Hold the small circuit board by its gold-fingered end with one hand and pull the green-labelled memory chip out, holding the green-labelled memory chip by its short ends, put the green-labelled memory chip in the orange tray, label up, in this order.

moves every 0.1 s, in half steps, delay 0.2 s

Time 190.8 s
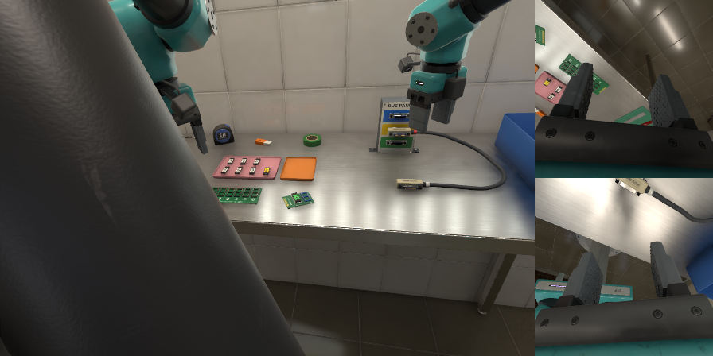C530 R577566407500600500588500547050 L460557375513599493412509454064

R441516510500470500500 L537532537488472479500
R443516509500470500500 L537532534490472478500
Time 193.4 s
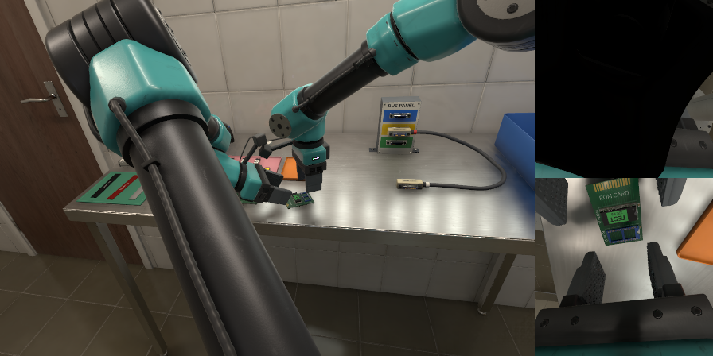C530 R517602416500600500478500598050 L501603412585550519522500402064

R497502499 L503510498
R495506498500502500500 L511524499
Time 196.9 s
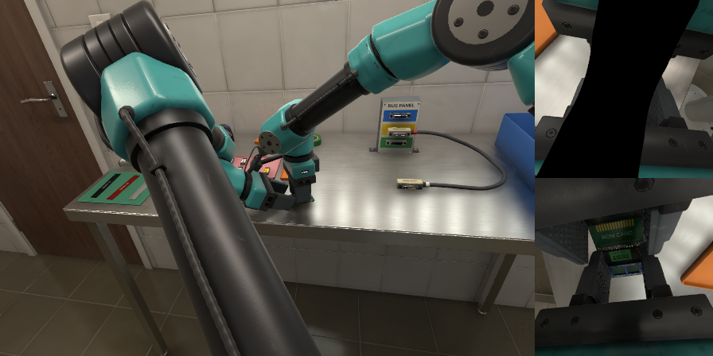C530 R511609414501600500479500598036 L504609412585549519522500402049

R504482503 L500502500
R508478502 L500502500498500505500
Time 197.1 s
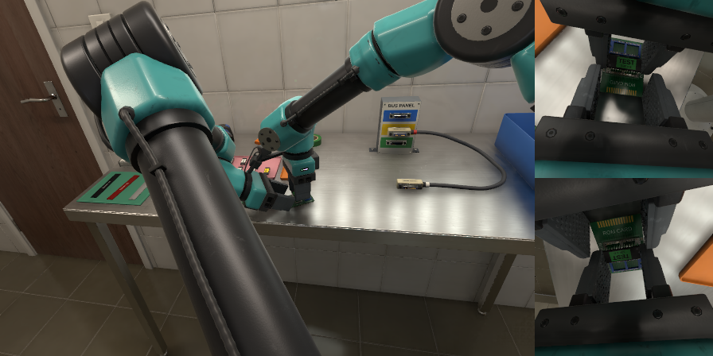C530 R511606414500600500479500598036 L504610412585550519522500402049

R514476504 L500500500498500508500
R511484503 L500500500499500507500
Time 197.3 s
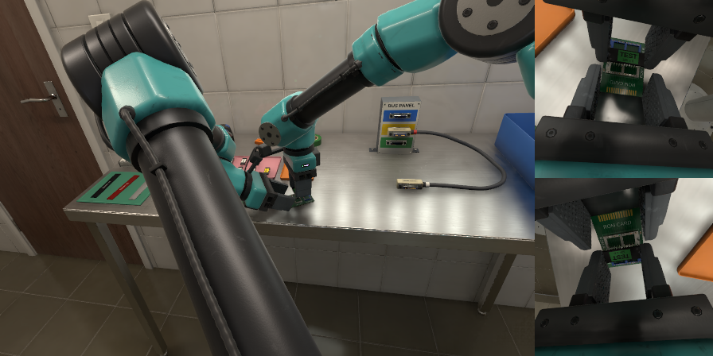C530 R512604415500600500479500598036 L504610412584550519522500402049

hold
hold
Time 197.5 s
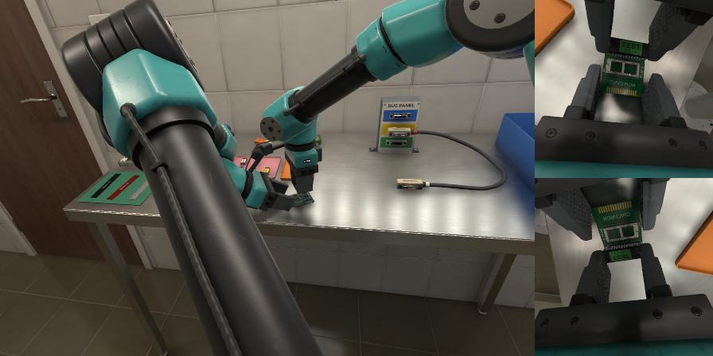C530 R513601415500600500479500598036 L504610412583553518521500402049

R501496518 L500500500500500500517
R503490542498500501500 L498498501500500500540
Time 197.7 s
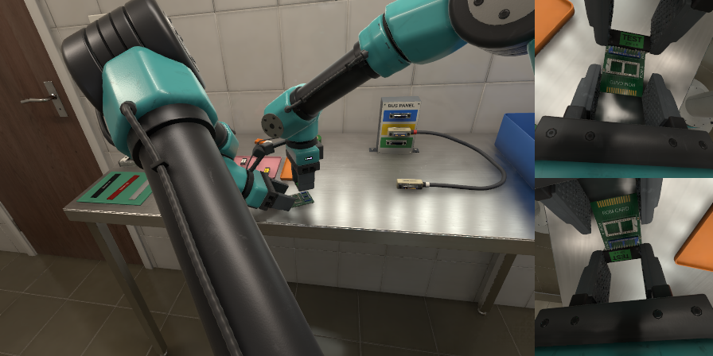C530 R513601415500600500479500598036 L504610412582554518522500402049

R503492567497500504500 L490488499500500500540
R504496585500500504500 L480474497500500500535
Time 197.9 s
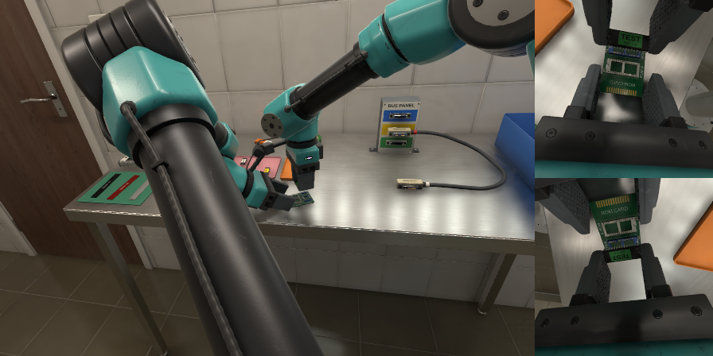C530 R513600418500600500479500598036 L504610412582554518522500402055

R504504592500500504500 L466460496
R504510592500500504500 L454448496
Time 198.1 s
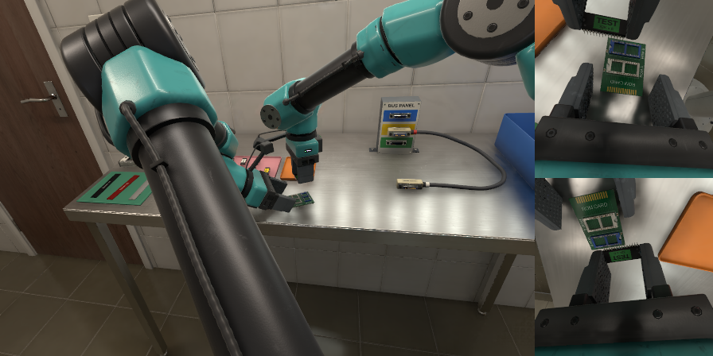C530 R514599426498600499479501598036 L502608411582554518522500402073

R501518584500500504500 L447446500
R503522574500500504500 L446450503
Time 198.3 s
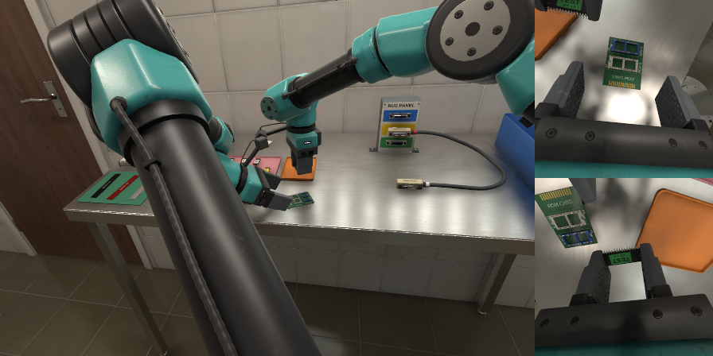C530 R514600436497600499479500598036 L498603411582554518522500402091

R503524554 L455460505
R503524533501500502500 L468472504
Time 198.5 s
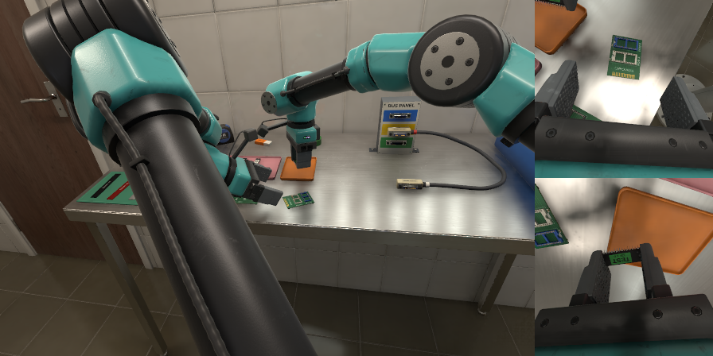C530 R515602445495600499479500598036 L492597411582554518522500402094

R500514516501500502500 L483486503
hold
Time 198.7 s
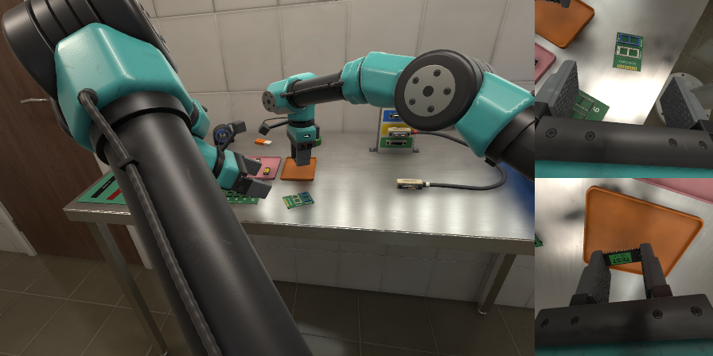C530 R515604450494600499479500598036 L488593412582554518522500402094

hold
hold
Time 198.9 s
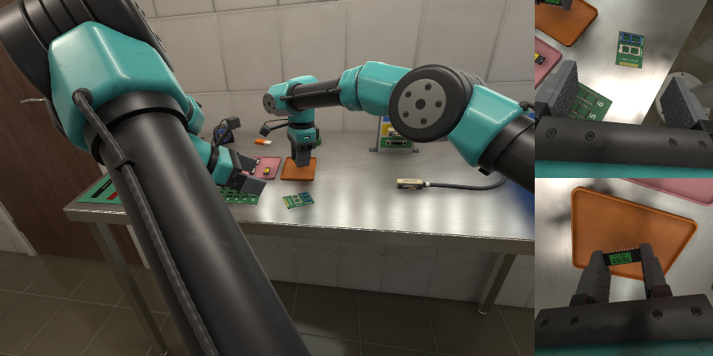C530 R515606451494600499479500598036 L486592412582554518521500402094

R500514500502500495500
R501528502501500490500
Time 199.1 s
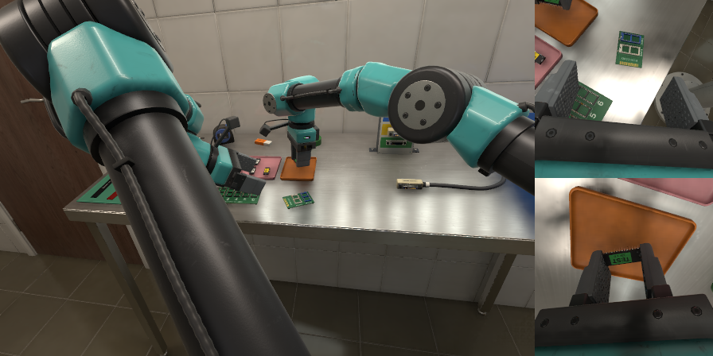C530 R515606451494600499479500598036 L486592412582554518522500402094

R500528500
R502516499
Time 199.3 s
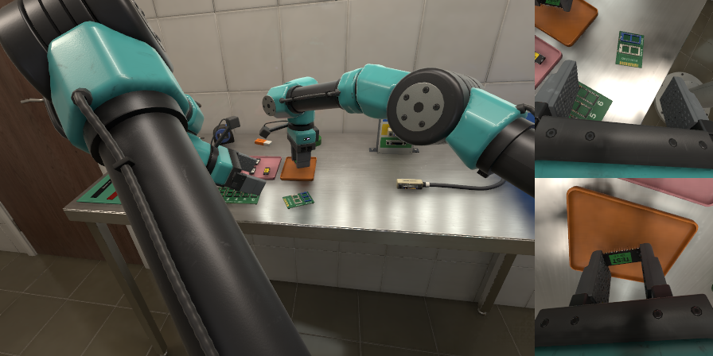C530 R515609451497600499479500598036 L486592412582554518522500402094

R500510500
R500506500
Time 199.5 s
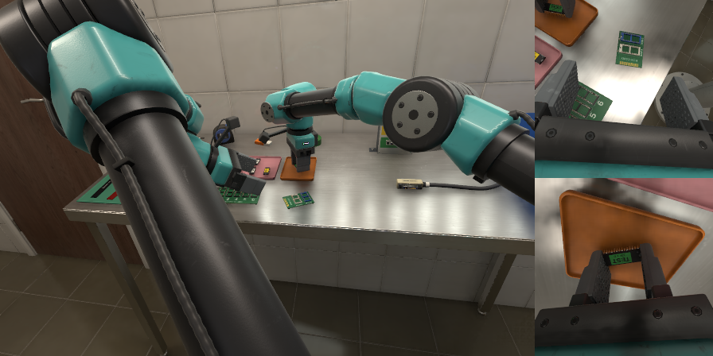C530 R515610451498600499479500598036 L486592412582554518522500402094

hold
R500502500
